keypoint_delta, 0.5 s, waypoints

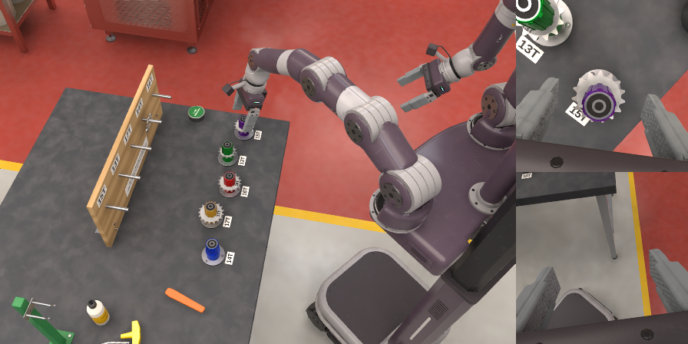R 449 1037 1002, -71 70 4, 7 2 100, 94. L -18 1175 1023, -24 97 -11, -33 2 94, 87. Base. Camera 1252, 2 82 57, 100 -3 0

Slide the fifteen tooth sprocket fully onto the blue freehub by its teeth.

R500500500500500500500500500 L502520500502500495500501504 B500500500
